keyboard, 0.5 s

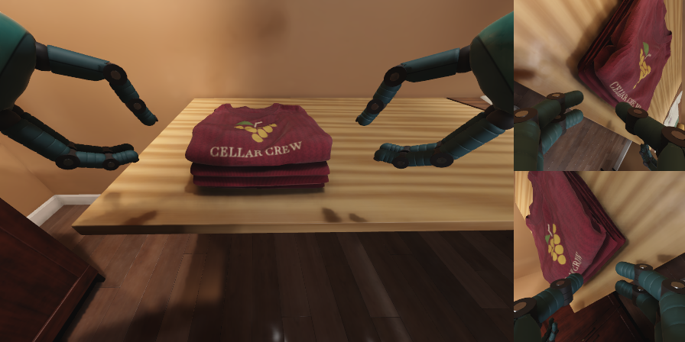R 162 100 208, -49 74 46, 54 68 -50, 34, tips 0 -26 145, 12 26 147, -12 25 147. L -159 97 202, 51 73 46, 54 -68 49, 35, tips 0 26 146, 12 -25 147, -12 -25 147. Base. Head 0 38. Camera 249, 0 62 79, 100 0 0

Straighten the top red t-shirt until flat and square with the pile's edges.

R> a12 f5 w21 k4 e16 l3 L> d13 f5 w20 k4 q16 j3 x1
